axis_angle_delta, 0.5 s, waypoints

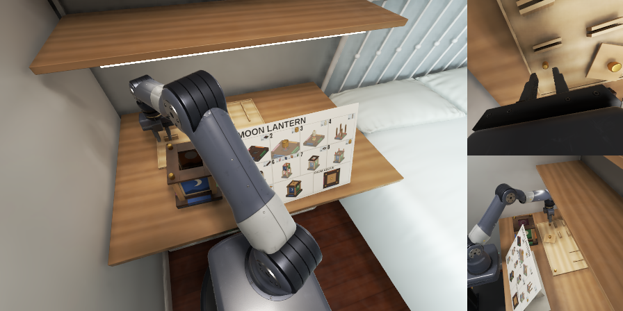R 599 255 72, 0 0 -100, 0 -100 0, 32. Base. Camera 13 134 655, 58 -17 -80, -28 -96 0

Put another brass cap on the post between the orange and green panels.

position: 0.2 -0.1 -4.9
